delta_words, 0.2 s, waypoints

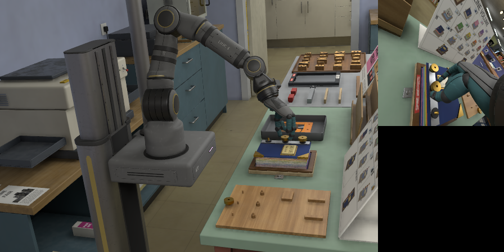R 232 512 1261, 0 100 0, 54 0 -84, 17, tips 13 19 104, 13 60 105, 5 37 60. Base. Camera 588, -3 34 94, 99 10 0

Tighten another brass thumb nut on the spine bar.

R down 3 away 1 ccw 27 close 1t500501500i500500500m500500502 B500500500
